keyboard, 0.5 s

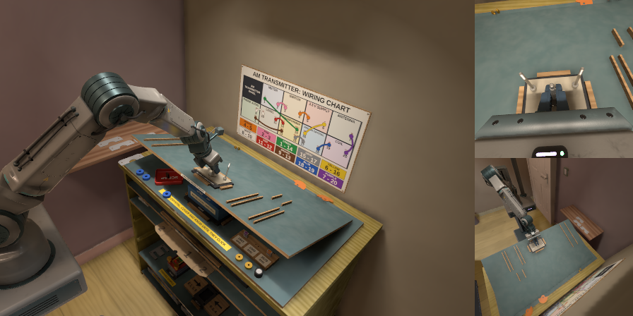R -36 702 961, 34 88 33, 70 0 -71, 7. Base. Camera 1700, 4 56 83, 100 -7 0

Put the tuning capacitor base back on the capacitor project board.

> r3 w1 j1 x7
